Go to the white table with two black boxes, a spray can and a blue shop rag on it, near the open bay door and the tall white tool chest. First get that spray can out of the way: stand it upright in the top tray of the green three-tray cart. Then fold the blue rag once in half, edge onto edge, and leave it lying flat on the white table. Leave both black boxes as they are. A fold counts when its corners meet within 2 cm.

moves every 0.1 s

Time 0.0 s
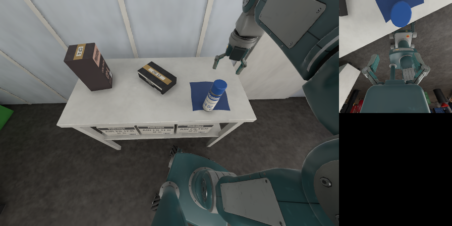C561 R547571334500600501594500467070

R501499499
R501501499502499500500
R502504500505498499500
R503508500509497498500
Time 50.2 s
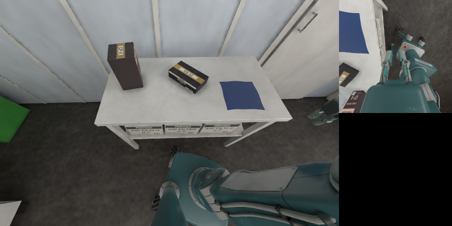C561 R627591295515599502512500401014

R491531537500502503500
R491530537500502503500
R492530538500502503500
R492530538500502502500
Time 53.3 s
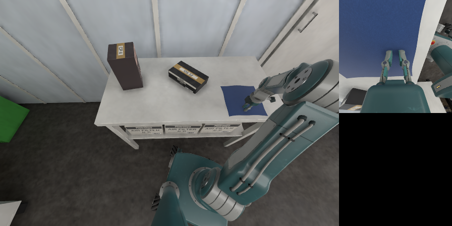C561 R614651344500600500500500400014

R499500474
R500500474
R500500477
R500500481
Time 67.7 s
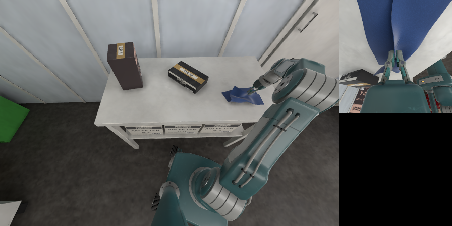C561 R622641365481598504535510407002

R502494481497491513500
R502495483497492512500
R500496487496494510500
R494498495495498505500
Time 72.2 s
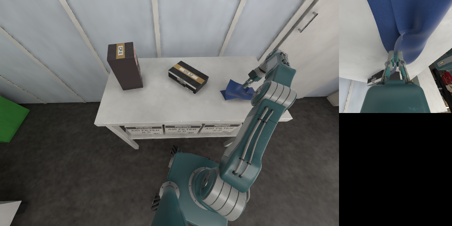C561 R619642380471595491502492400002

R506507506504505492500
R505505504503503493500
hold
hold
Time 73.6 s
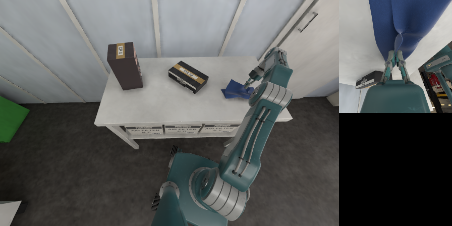C561 R619640378474594480521486403002

R497491492495490504500
R498494493497492503500
R498495495498495502500
R499497497499497501500
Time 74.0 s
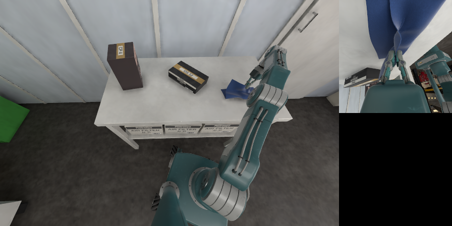C561 R619638376472592474531483406002

hold
hold
hold
hold
R496500501500501503500
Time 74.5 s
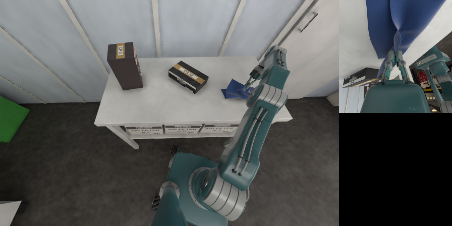C561 R618638376472592473532483407002

R492501503500502505500
R490505502500503505500
R490507501501504504500
R491510498502505503500
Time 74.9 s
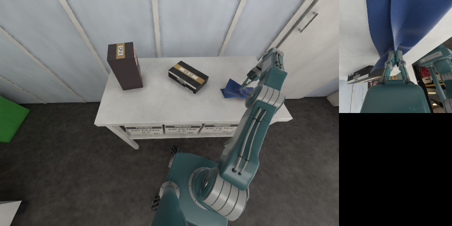C561 R614641377464590475528485405002

R492511495503505502500
R493510494503504501500
R494509495502503500500
R497505497501502500500
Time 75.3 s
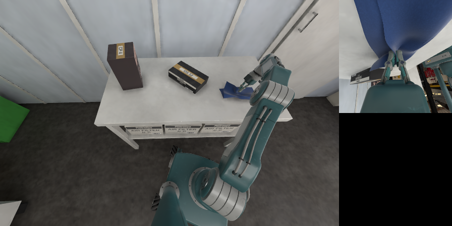C561 R612646375462590480523489403002

hold
R500498499
hold
hold
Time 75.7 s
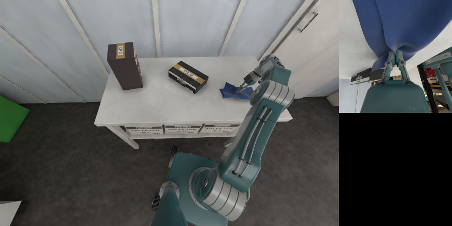C561 R612646375461590481522489403002

hold
hold
hold
hold
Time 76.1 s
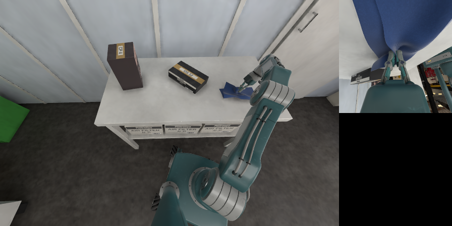C561 R612646375462590481522489403002

hold
R501497500501501498500
R502496501501502495500
R503495502500502492500
R505494503500503489500
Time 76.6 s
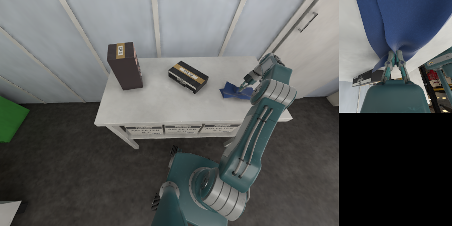C561 R612645376467593482519488403002

R506493503501504488500
R505493503501504489500
R503494503501503491500
R502495502501501494500
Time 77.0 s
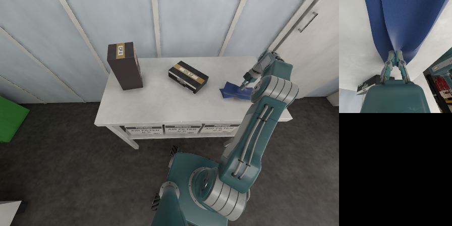C561 R615643378482597485512487402002

R502497500500501497500
hold
R500499499500500500500
hold
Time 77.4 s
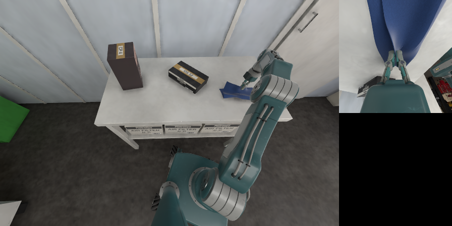C561 R615643378484598485511486402002

hold
hold
R499499500499500498500
R499501501498501494500
R499503504497501490500
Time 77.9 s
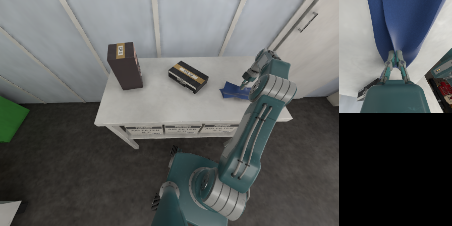C561 R615644379490598483509484402002

R499504506496501488500
R499505506496501486500
R499505504496502487500
R500503499498502498500
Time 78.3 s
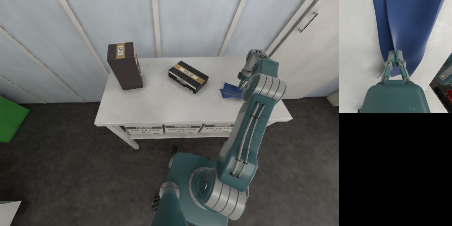C561 R615646382506597478504477403002

R501501494501502510500
R502499492502503514500
R501498493502502512500
R497499497501500506500
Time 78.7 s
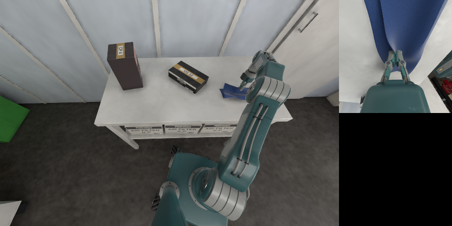C561 R615647379489597479505480402002

R493499500499498500500
R490499502497497497500
R489499503497497496500
R490500503497497496500
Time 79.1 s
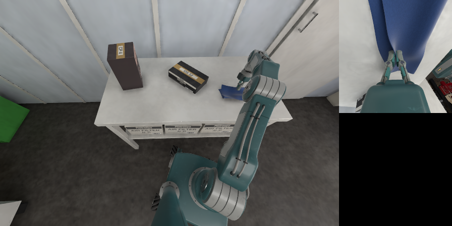C561 R611647381494597475508476403002

R492499502498497496500
R495499501499498498500
hold
hold
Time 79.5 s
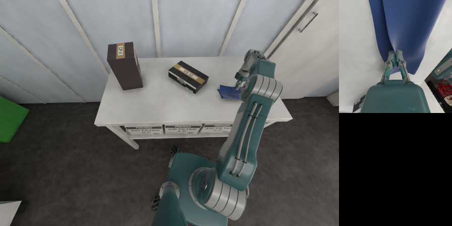C561 R609648381497596474510474404002

R500498499
hold
hold
R501498498500499502500
R501498496501497505500
